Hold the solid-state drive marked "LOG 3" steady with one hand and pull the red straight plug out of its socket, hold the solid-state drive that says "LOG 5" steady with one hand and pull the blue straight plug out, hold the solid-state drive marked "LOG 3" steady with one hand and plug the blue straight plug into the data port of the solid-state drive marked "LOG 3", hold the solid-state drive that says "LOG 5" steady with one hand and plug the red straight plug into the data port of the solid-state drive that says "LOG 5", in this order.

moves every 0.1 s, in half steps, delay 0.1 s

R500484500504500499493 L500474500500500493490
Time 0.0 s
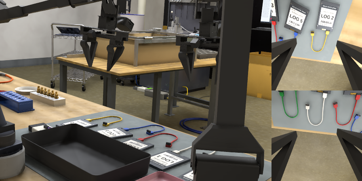C512 R543544481500600499419501559066 L477544513498600500419499559066

R489496506500500503500 L502474489497496490500
R472512513493502508491 L506474471491490482484
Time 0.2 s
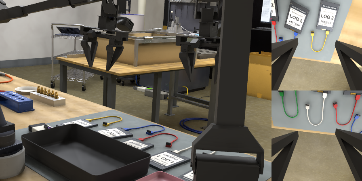C512 R543544481500600499419501559059 L477544513499600500419499559057

R446532525487504512500 L512482446488486474500
R423550537484504515493 L521486425486484468488
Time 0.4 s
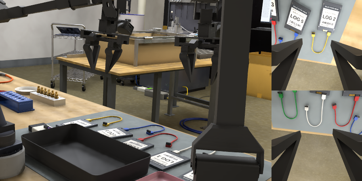C512 R541545481498600496419501559052 L478547511499600498418500557046

R409560542482504516500 L529494409485482466500
R403564544483502518493 L534504402483482468488
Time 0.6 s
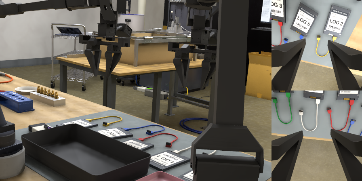C512 R535550484494599491420501561046 L480550506506600496415507552035

R402568543483502518500 L537522403484482472500
R405570543483502518493 L538542407485484476488
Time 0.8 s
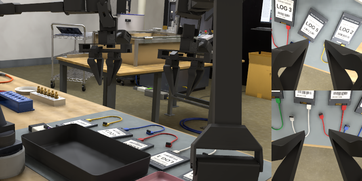C512 R528555487490598486421500561039 L483554499512599493413514547025

R409578538485504516500 L537554405486484478500
R418584531485504516496 L536566401486482478491
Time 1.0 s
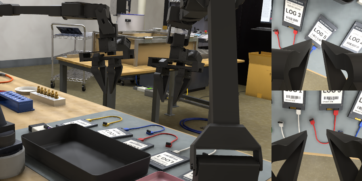C512 R521562489485597481421500562032 L486558492518598490412521542014

R434586522485504516500 L533580401486482478500
R452582513485504516500 L533582403486482478495
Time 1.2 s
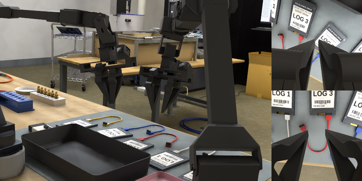C512 R515569491481595476422500563028 L489564485524596488411527537003

R470568507488504514500 L529580421486482478500
R481550504491502512500 L521576445486482478500
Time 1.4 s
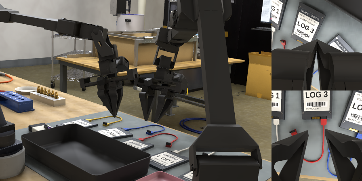C512 R511576491477593471423500563028 L492570478530594486411533531000

R489528506 L517546465485482474500
L516502481483482468500
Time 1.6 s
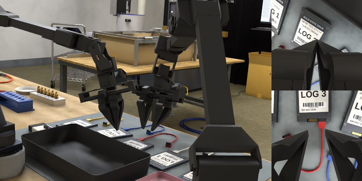C512 R510581491475591468423501564028 L493577474536592484411539525000

L513468488486486471500
R500494510 L511440492488490474500
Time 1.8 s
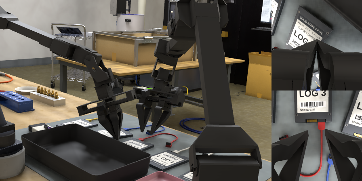C512 R510582491474591467423501564028 L494583473541590483412544519000

hold
hold
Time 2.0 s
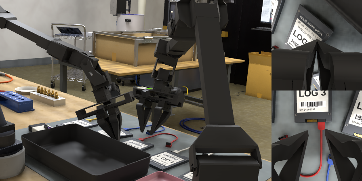C512 R510582491474591467423501564028 L494583473545588482413547516000

R499492508 L511440494498500487500
R492502503502504503500 L515458496503496490500
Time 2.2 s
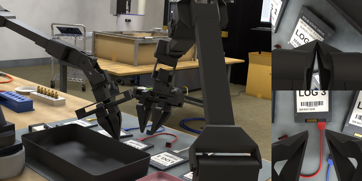C512 R510582491474591467423501564028 L494582473546587482414548515000

R484510499504506505500 L517476500510490493500
R479504498506508505500 L514490499512486493500
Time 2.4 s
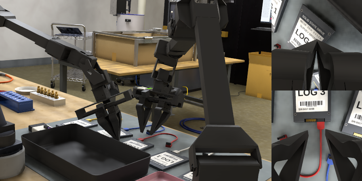C512 R509583491473591468423500564028 L494582473546587484414549515000

R478490501510508507500 L507508500514486495500
R481482504512506506500 L498524501512492499500
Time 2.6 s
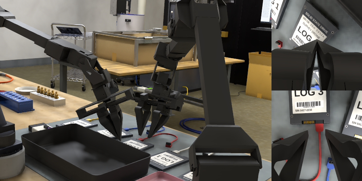C512 R508585491471591469425499566028 L495582473548587489414549513000

R486476505512502506500 L491530502510496503500
L480548507507498510500
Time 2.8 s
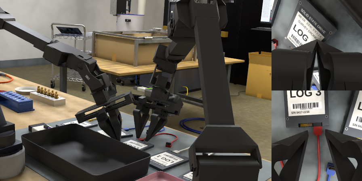C512 R507587490470590470426498567028 L495584473548587493413548512000

L468574511508500517500
L465578513506500518500
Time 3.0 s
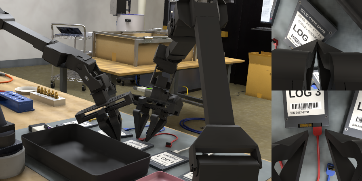C512 R507587490469590471426497567028 L495584473548587494413549512000

R493466508510500503500
hold
L466578515
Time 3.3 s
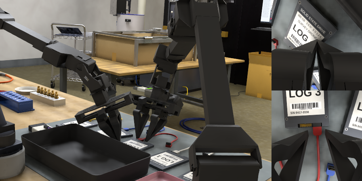C512 R507587490469590471426496567028 L495584473549587494414549512000

R493468508508500501491
R496472508
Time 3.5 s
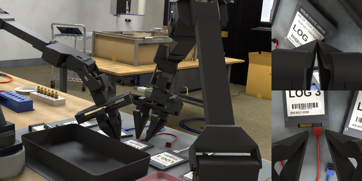C512 R507587490469590471426496567028 L495584473549587494414549512000

R499478508506500501474
R502478509
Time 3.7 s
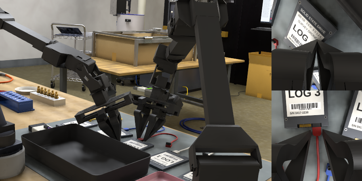C512 R506587490469591471426496567015 L495584473549587494414549512000

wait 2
R504480509
R517486512506502498500
R530492517505502496500
R540494520506504495500
R546494525508504494500
R550492527510506493500
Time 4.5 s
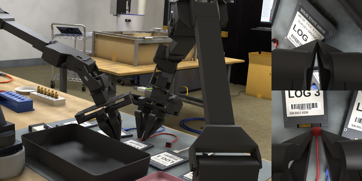C512 R506587490469590471426496567013 L495584473549587494414549512000

R553492528
R552492526
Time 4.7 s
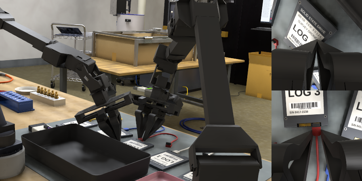C512 R507587491469591471426496567013 L495584473549587494414549512000

hold
hold
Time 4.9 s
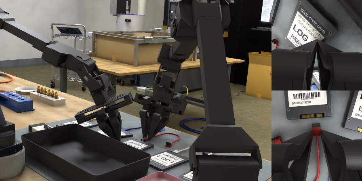C512 R511587492470592474427496568013 L495584473549587494414549512000

hold
hold
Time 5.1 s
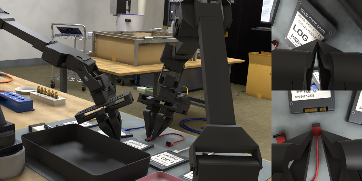C512 R513587493471592474427496569013 L495584473549587494414549512000

R507452510507502500500 L483534508504500509500
R507412510510502500500 L500488503501500502500
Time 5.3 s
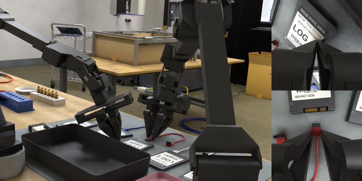C512 R513587493471592474427496569013 L495584473549587494414549512000

R503370510511504502500 L508446501500500493500
R497334512514506502500 L516408501498500487500
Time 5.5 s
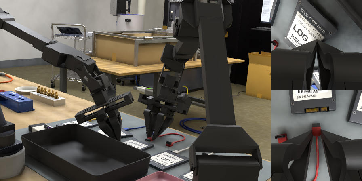C512 R513586492471592473428498569013 L495584473549587494414549512000

R495316514515508504500 L516394501
R497318510512510503500 L512388503498502484500
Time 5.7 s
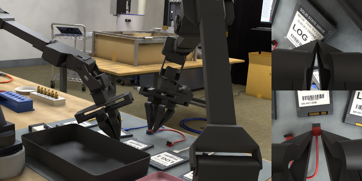C512 R513578492471592473429497570013 L494584474548588494413548513000

R508324501511510504500 L502396513
R522336486510510503500 L489414526499502486500
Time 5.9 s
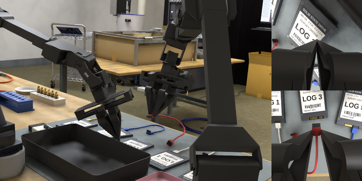C512 R513568493469592474430497572013 L494581474548587494414549513000

R546368458510508503500 L477432537
R564406432508508501500 L474440542
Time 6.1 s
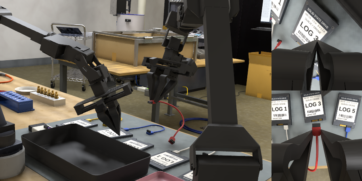C512 R514558492468591474432497573013 L494578475550587494414550514000

R570458423508508501500 L474442542499502488500
R564506428508510501500 L474444542500502487500
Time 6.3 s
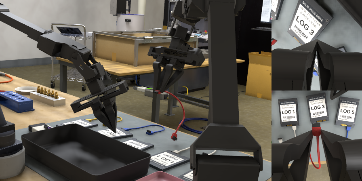C512 R518552488467591475434496575013 L491578478549587495414550514000

R547554453504510502500 L474446542
R529588476500510503500 L474448542
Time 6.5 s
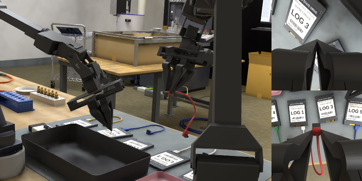C512 R523553483466591475435496576013 L488577481550587495415550515000

R521612495 L475448543499502488500
R516630505500506503500 L475450543
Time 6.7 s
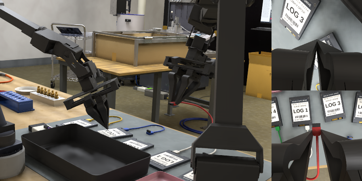C512 R526560480465591476437497578013 L486577484550587496415550516000

R514630509 L474452542500500490500
R513612510 L475454541500500490500
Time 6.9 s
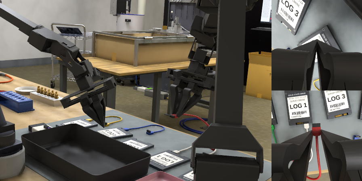C512 R527569480464590476438496579013 L483577487550586496415550517000

R509582508 L478458534502502489500
R506558505500500500500 L484462529
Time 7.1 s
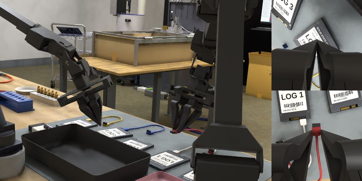C512 R529579481464590476439496579013 L480578490550587496415550516000

R504538502 L493466520500502487500
R501526502 L501466512
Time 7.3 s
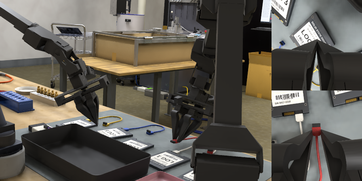C512 R529584481464590476439497579013 L478578493550587497415550518000

R501516502 L505464504
L508460501500502490500
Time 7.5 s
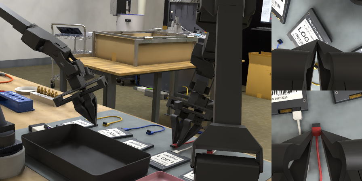C512 R529587481464590476439497579013 L477579494551586497415550518000

L507458500
hold
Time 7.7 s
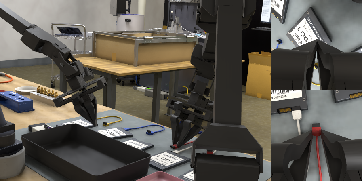C512 R529587481464590476439496579013 L477579494551586497416551519000

R501504502502502499508 L507458500
R502494506503500500500
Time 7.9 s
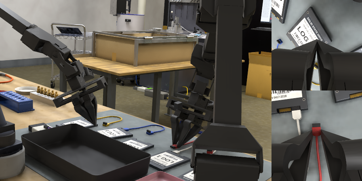C512 R529587481464590476439496579013 L477579494551586497416550519000

R502484509504500499515
R501482512
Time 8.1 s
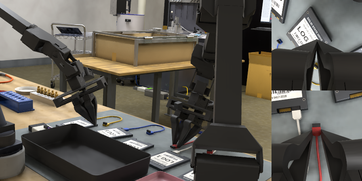C512 R529587481464590476439497579017 L477579494551586497416550519000

R500482513507500500500
hold
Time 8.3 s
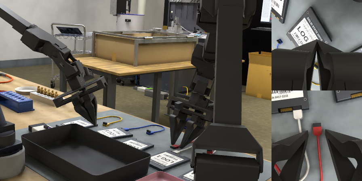C512 R530587481464590476438497579028 L477579494551586497416550519000

R500478513 L507460500498500491500
R503450518509502498500 L508472501500500493500
R503418528512502499500 L508484501499498496500
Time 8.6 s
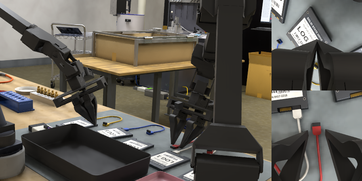C512 R530587481464590476439497579028 L477579494551586497416550519000

R485390546513506498500 L508488497500498497500
R462376563515506496500 L507490492499500498500
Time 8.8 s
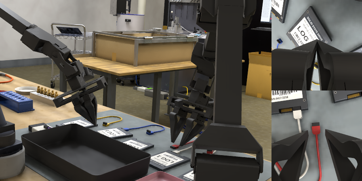C512 R530584482464590475439497579028 L477579494551586497416551519000

R431406578512508496500 L507490490
R408444588506506495500
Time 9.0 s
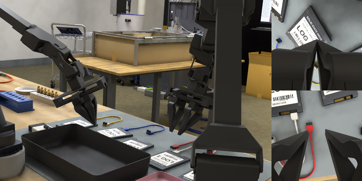C512 R527577486464591478441497581028 L477579494551586498415550518000

R396476592503506498500 L511488492
R391500591500506497500 L511488492499502496500
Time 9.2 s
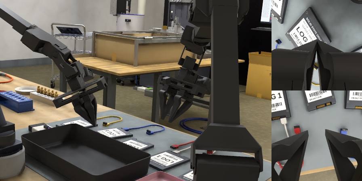C512 R521573493465592480443496582028 L477580494550586497415550518000

R389502592503508498500
R392504590505508496500 L511488492
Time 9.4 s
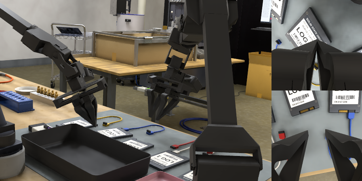C512 R513574500466592480445497584028 L477580494550586497415550518000

R406518575508508497500 L511488492
R426532555508508497500
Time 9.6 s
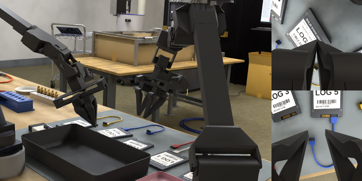C512 R505575506466592482447498585028 L477580494550587497415550519000

R452536533508506497500 L511488494499500496500
R473530520 L509488496
